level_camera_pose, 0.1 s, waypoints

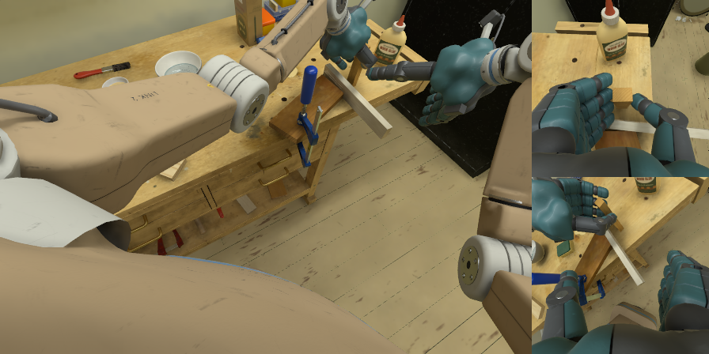R 339 417 475, -28 77 58, 90 41 -11, 156, tips 0 -96 181, 43 93 184, 14 93 184, -14 93 184, -43 93 184. L 278 479 691, 56 75 36, 54 0 -84, 30, tips 0 32 180, 43 -24 183, 14 -24 183, -14 -24 183, -43 -24 183. Camera 586, 0 87 49, 100 0 0
R585604369472577558590541489156t500500500i500500500m500500500r500500500l500500500 L570620423556575536554500416030t500500500i500500500m500500500r500500500l500500500

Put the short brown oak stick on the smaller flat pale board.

L570620423556575536554500416020t500495500i500506500m500506500r500506500l500506500
